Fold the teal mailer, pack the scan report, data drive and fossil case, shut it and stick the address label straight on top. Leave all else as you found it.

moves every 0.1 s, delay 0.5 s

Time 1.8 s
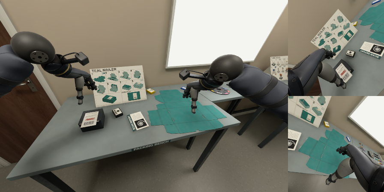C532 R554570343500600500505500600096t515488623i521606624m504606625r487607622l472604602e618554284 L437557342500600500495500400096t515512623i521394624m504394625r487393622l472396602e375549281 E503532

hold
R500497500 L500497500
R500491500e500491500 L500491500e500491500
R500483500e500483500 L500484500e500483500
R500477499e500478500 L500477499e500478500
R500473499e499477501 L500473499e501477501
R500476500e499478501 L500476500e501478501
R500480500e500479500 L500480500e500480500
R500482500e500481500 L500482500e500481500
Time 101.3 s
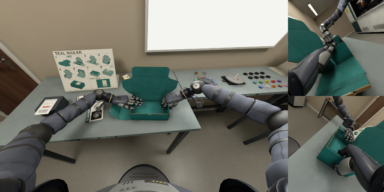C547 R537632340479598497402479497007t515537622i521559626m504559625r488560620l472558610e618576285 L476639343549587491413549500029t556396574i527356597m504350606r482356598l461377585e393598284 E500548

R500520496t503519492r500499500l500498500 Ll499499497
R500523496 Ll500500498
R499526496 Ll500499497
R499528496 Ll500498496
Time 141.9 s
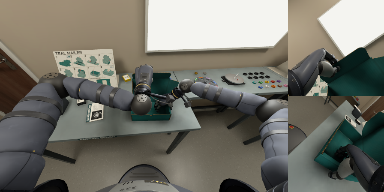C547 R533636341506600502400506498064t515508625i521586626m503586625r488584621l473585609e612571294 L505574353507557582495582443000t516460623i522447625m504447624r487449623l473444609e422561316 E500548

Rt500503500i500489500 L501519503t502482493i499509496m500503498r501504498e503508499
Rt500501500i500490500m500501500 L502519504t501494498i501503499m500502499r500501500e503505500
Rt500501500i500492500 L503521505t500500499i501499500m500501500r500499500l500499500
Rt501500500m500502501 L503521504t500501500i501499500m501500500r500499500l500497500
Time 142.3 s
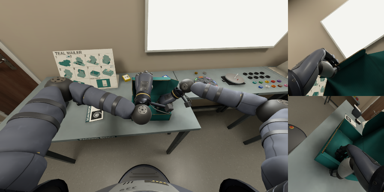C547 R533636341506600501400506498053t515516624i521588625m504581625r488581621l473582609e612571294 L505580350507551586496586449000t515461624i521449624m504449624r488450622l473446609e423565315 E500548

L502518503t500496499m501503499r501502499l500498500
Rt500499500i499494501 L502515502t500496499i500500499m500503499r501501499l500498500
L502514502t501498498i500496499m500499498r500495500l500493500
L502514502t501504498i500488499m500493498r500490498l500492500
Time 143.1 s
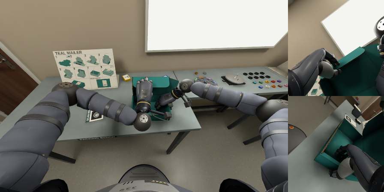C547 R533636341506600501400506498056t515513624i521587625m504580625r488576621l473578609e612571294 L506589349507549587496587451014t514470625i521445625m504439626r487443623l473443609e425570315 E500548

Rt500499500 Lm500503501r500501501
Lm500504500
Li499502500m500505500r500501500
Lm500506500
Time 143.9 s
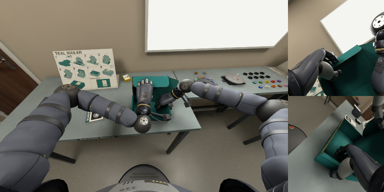C547 R533636341506600501400506498057t515511624i521587625m504580625r488576621l473578609e612571294 L506592348507550586496587450028t515474625i521432625m504429625r488432622l472431610e425572314 E500548

R507466498496503507500t500495500i500505500m500505500r500510500l500507501 L501474472488500501500t500506500i500494500m500494500r500495500l500495500
R509461497494505511500t500494500i500506500m500505500r500511500l501507500 L499483470484501502500t500512500i500489500m500488500r500489500l501491501
R512463499493508514500t500496500m500504500 L498496475482502503500m500490500r500490500
R517472502493510514500l500503499 L497506484482502503500
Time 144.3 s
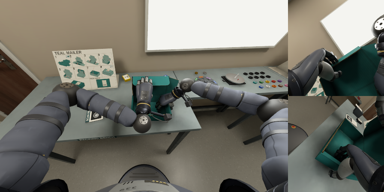C548 R535634340509600500400509496056t515511624i521581625m504582625r488576621l473579609e613569292 L506587345507552585496586448036t515479625i521427626m504427625r488427622l472424609e425568314 E500548

R522481504494511513500l500503499e516497480 L497512491482503503500l499498499e494506497
R526489505494512512500 L496516495482504503500e488505496
R528493506494513511500l500501500 L495518497482505504500
R529494506494513511500 L495519498482505504500l500499500
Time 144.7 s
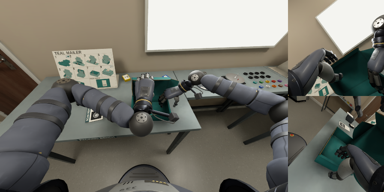C547 R538618339493599492400493504067t515506624i521587625m504587625r488588622l473587610e618567287 L506580333507569572493572431058t515490625i521416626m504416625r488416622l473414610e427566315 E500548

R528494507495514511500 L495519499482504503500
R526495508496514511500l500501500 L495519499482504503500
R522494511497514510500 L496519499482504504500
R517494515497515510500 L496519499482504504500e490502497
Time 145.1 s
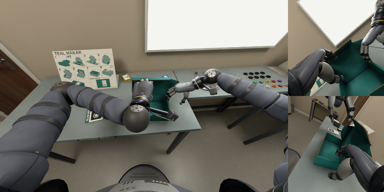C547 R548612341472595487406476523068t515505624i521588625m504588625r488589622l473590609e625567278 L504587330506587550485550415063t515492625i521415626m504415625r488414622l472413609e422569313 E500548

R513494519498516509500 L495520499482505503500e490504495
R510495522500516508500 L495522499483505503500e492506495
R507494524501516508500 L495528499484504503500
R505495524501516508500 L497539499487503503500
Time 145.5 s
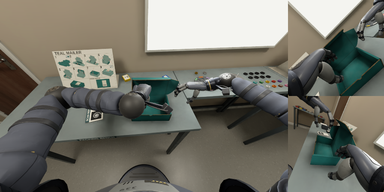C547 R559609345454588489418463543068t515505624i521588625m504588625r488589621l473591609e629567269 L502596328503597524477524406063t515492625i521415626m504415625r488414622l473412609e417573311 E500548

R505494525501517507500 L498548499491502502500
R506495525501517507500e498511499 L499552500
R504494525501517508500e497515498 L499547500
R500495527501517508500e495516502 L499537499
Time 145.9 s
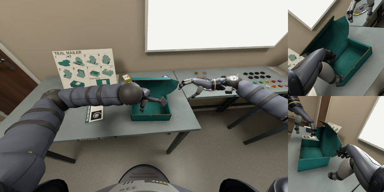C548 R563606354442581500436454562068t515505624i521588625m504588625r488589621l473591609e630569267 L500606326499600498470498405063t515492625i521415626m504415625r488414622l473412609e414575309 E500548

R491495526501514506500e492516508 L500526499
R477497521501508503500 L500518500500500500500
R468499513 L500514500
R468500504 L499514500
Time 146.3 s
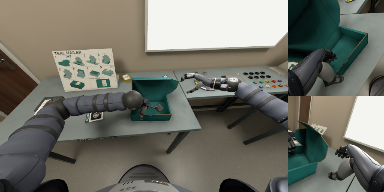C548 R565603366435574517459447574068t515505624i521588625m504588625r488589621l473591609e629573266 L499627326497599490468489406063t515492625i521415626m504415625r488414622l473412609e412586304 E500548

R476500499 L499515498
R490501499 Lm500498501
Li501497501
R501502502 Li501496501
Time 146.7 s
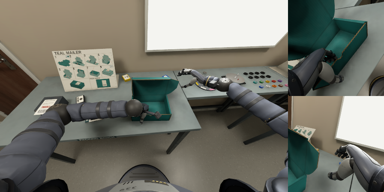C547 R557601376434570527473444578068t515505624i521588625m504588625r488589621l473591609e625578272 L499635326497599490468490406062t515492625i521416625m504415625r488414622l473412609e412590302 E500548

L498514498m501497501
Li501494501m501496502
hold
R501502503 Lm500496502
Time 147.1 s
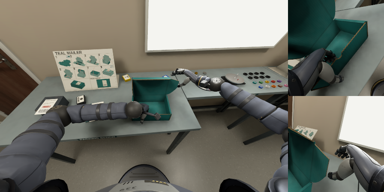C547 R551601376434570527473444578068t515505624i521588625m504588625r488589621l473591609e625577274 L500636327499600493468493405061t515492625i520417625m504416625r488414622l473412609e411591302 E500548

R502502504 Li501494500m500496501
R502502504 Li502493500m500495501
hold
Li502492500
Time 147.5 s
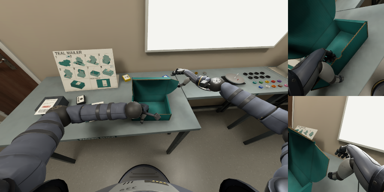C547 R551601375434570527473444578068t515505624i521588625m504588625r488589621l473591609e625577274 L500636327499600494468494405061t515492625i521417625m504416625r488414622l473412609e411591302 E500548

L499514499m500495501
Li502492500
R495501498502501501500 Lm500495502
R491500492505501501500 Li502492500m500494502
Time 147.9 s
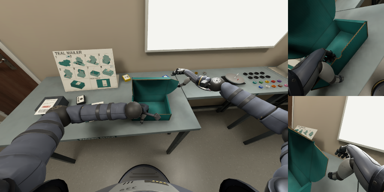C547 R551601376434570527473444578068t515505624i521588625m504588625r488589621l473591609e625577274 L500636327499600494468494405062t515492625i521416625m504415625r488414622l473412609e411591302 E500548

R493500489 Li502491500
R497501488499499501500
R497504488495499501500
R496504488492499501500t501503500i500497500m500497500r500497500l500497500 Li502491500
R492505487488500502500t502507500m500498500 Li502490500
R490506485484500503500t503516500i500492500m500496500r500495500l500496500
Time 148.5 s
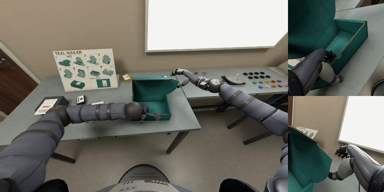C547 R549600373433568531474440576068t515505624i521588625m504588625r488589621l473591609e626578272 L500636327499600494468494405062t515492625i521416625m504415625r488414622l473412609e411591302 E500548

R490506489484500503500t504524497i500488499m500493499l499499499 Lm500493502
R491505494487501502500t503525496i500485499m500490499l499501499e500479508
R492505497488501502500t502488501i500503500m500499500l499503499 Li502489501
R492505498488501501500i500505501m500500501r500497500l499500499
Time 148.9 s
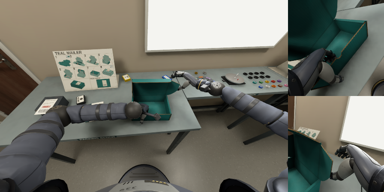C547 R547601367432569524474446580064t513507624i521586625m504587625r488587621l473588610e628573270 L500636327499600494468494405062t515492625i521416625m504415625r488414622l473412609e411591302 E500548

R492505499489502501500t502475503l500497499 Li502489500m500493502
R490505500489502502500t504481501m500499500l499502498 Li503489499
R489506501489502503500t506484500r500499500l499503498 Li503488499
R488506500489502503500t507495501i500496500m500496500r500497500l499505498 Li503488499
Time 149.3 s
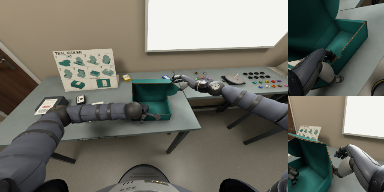C547 R543603361430570510476463590028t514533621i521572625m504578625r488583622l473582611e629565273 L500636327498600494468494405062t515492625i521416625m504415625r488414622l473412609e411591302 E500548

R488506499491502502500t506502501i500495500m500495500r500495500l500498499
R490504501492502502500t504505500r500495500l500496500
R492503503492502503500t502505500l500494500
R493503504492502503500i500498500m500499500r500495500l500493500 Li500495499
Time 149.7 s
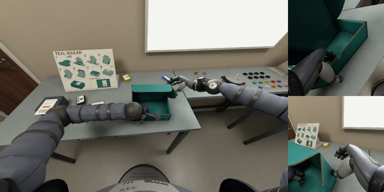C547 R540604360428569501480477595048t509516624i521579626m504580625r488581622l473580610e627560276 L499636327499600494468494405062t515492625i521416626m504415625r488414622l473412609e411591302 E500548

R493503504494502502500t503510499i500493499m500497499r500493500l500492500 Li500497499
R493501505497503502500t504520496i500488498m500494499l500495500 Li499498499m501493502
R493501505498503502500t503513498i500493499m500496499r500496500l500497500 Li499500500
R493501505497502502500t502503500m500496500r500495500l500495500 Li499501501
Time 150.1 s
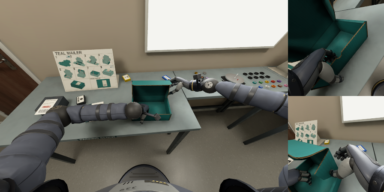C547 R536605359425566494483490598044t513516624i521575626m504575625r488576622l473579609e626557280 L500636327499600494468494405066t515492625i523410626m504414625r488414622l473412609e411591302 E500548

R495500506498502502500t501499501i500498500m500497500r500495500l500494500e497493506 Li498502501
R496500506499502502500r500495500l500495500 Li498503501
R496500506499503502500t502502500i500498500m500498500l500497500 Li498504500m502492503
R496501506498503503500i500498500m500498500r500497500l500498500 Li498505500
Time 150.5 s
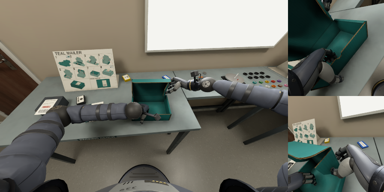C547 R533605359423563492486497599025t514528623i521566624m504571624r488569622l472571609e624556282 L500636327498600494468494405066t515492625i523409625m504415625r488414622l473412609e411591302 E500548

R495500507499502503500t502503499m500498500l500498500
R496500509499502502500t502503500i500498500m500498500r500498500l500498500 Li499504500
R497500509499503502500t502503500m500498500 Li500504501
R497500509499503502500r500499500l500499500 Lm500494503
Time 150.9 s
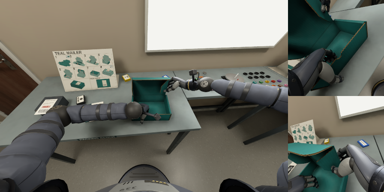C547 R531605360421560492490499599023t513527623i521564624m504567624r488563622l472565609e623553284 L500636327499600494468494405066t515492625i522410625m504414625r488414622l473412609e411591302 E500548

R497500507t502504499i500499500m500498500r500498500l500498500
Rt502505499i500498500m500498500
Rt502507499i500497500m500498500 Li501502500
R499500504t502507499i500497499m500498500r500499500l500499500
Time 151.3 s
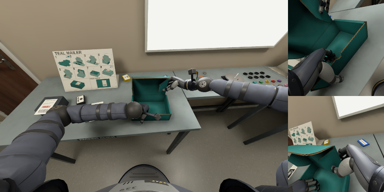C547 R530604362418557494493501600020t514528623i521562624m504565624r488561622l472563609e622553285 L500636327498600494468494405064t515492625i520414625m505414625r488414622l473412609e411591302 E500548

Rt502508498i500496499m500498500r500498500l500498500 Lm499494502
Rt502509498i500495499m500497500
Rt502510497r500498500l501498500 Li501502499
Rt502508498m500498499
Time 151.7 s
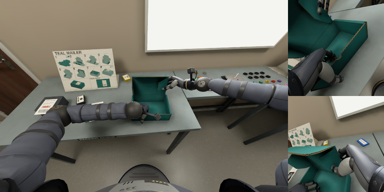C547 R529604363418556495495502600016t514530623i521560624m504562624r488559622l472561609e621553286 L500636327498600495468494405063t515492625i520415626m505414625r488414622l473412609e411590302 E500548

Ri500496499m500498500r500498500l500498500
Rt501506499i500496499m500498500 Li501501500m499495503
Ri500496499l500498500
Rt501507499i500495499m500498500r500498500 Li500500501
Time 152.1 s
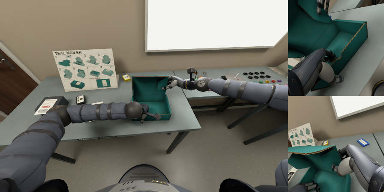C547 R529604364418556495495502600009t514534623i521557624m504560624r488557622l472559609e621553286 L500636327498600495468494405063t515492625i520415626m505414625r488414622l473412609e411591302 E500548

Rt501508498l500498500 Li500499501m499496503
Ri499495499m500498500r500498500l500498500
Rt502511497i499493498m500498499r500497500l500498500 Li500498500m499496503
Rt502513495i499492497m500497499r500497499
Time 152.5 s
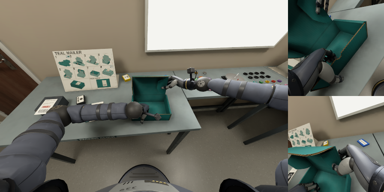C547 R529604364417556495495502600005t514536623i521556624m504557624r488555622l472557609e621553286 L500636327498600494468494405063t515492625i522416625m504413625r488414622l473412609e411591302 E500548

Rt502516494i500491496r500496498 Li500497500
R498501502 Lm499497503
Rt502517494i499490497m500497499l500499500
Rt502518493i499490496 Li500496500
Rt503521492i499488496m500496499
Rt503524490i499487494m501495498r501496498
Rt503520492i499489495m501496498r501497499 Li500496500
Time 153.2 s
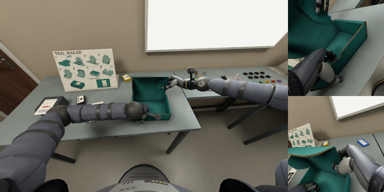C547 R529604364417556495495502600003t514537623i521554625m504555624r487553622l472554609e621553286 L500636327498600494468494406063t515492625i521416625m504413625r488414622l473412609e411590302 E500548

R498501503t501508497i500496498m500499499r500499500
R498502505t500499500i501501500m499501500r500501500l500501500 Lm500498503
R498502507t500498500i501502500m499502500r500502500l500502500 Li500496500
R499502507t501500500i500501500m500501500r500501500l500501500
R500502504500499499500t501500500i500501500m500502500r500502500l500502500
R501503500501498498500t501496499i500507500m500507500r500507500l500506500
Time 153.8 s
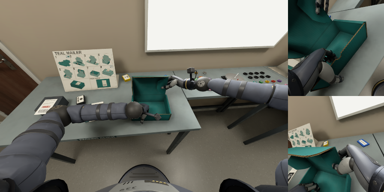C547 R529604364417556495495502600003t514537623i520554625m504554624r487553622l472553609e621553286 L500636327498600494468494406063t515492625i521415625m503413625r488414622l473412609e411590302 E500548

R502503498501498498500t502486500i500516501m500515501r500519500l500518500 Li499498500
R501503497501498498500t502494501i500505501m500505501r500507500l500508500 Lm500499503
R501503498501498498500t501489500i500508500m500509500r500510500l500511500
R502502500501497498500t501483499i500513499m500513500r500511500l500515500
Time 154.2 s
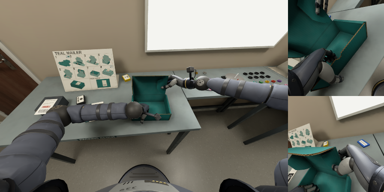C547 R529604365418557495494501600008t513533624i521556625m504556624r487555622l472554609e620554287 L500636327498600494468494406064t515492625i521414625m504413625r488414622l473412609e411591302 E500548

R502502501501497498500t501482499i500514500m500514500 Li500499500
R502502501501498497500t501492499i500503500m501503500r500503499l501504499 L497513498
R505502499502497497500t501491499i500506500m501506500r500507499l501506500 L497504498
R508501497504496496500t501491499i500507500m500507500r500509500l501505500 L496493498
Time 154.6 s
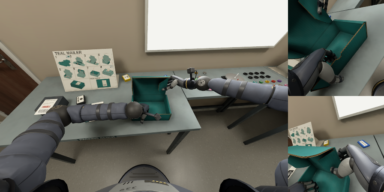C547 R530604363420559493491499600029t515522624i521566626m504566625r487567622l472567609e621554286 L500636327498600495468494406064t515492625i521413625m504414625r488414622l473412609e411590302 E500548

R512500496509496496500t500492500i500508500m500508500 L497478499i500501500e501485507
R514497494512496496500t499503501l500503500 L499461500i500502500m500502499e502478511
R520498494509498497500t499508502l500503500 L500451500m500502498e503475512
R526499497t499503501i500506500m500506500r501505500l500505499 L499449498499502500500t500504500i500497500m500497498r500495500l500498500e502475511
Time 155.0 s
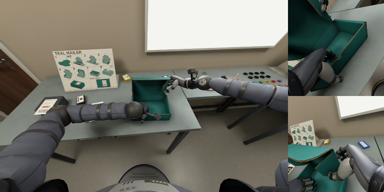C547 R531605362422562491487497599057t516506623i521577625m504578625r487578621l472580609e622555284 L500635327498600493468493406065t515492625i521413625m504413626r488414622l473412609e412590302 E500548

R530500495501499496500 L488462489500507500500t500512500i500488500m500488499r500487500l500491497
R531500489501499490500m500504500l500504499 L474481479501511500500t500519498i500481499m500480499r500480500l500487495
R524497484501498485500 L459494480502515499500
R517496480501498483500 L449501487502518499500l499492496
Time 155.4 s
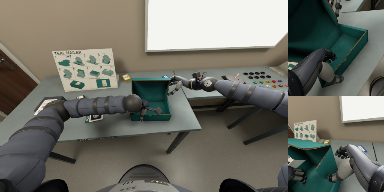C547 R538605360427568496481485597068t515503624i521585625m504585625r487586622l472587609e626559277 L499621326497599490468490406063t515492625i521414625m504414627r488414622l473412609e412583306 E500548

R515497479501498482500 L444503499502518499500
R515498480501498482500 L445503508502518499500t500501500
R516498480502498482500 L447502514503518499500e455479447
R516498480502498482500 L448502517503517499500
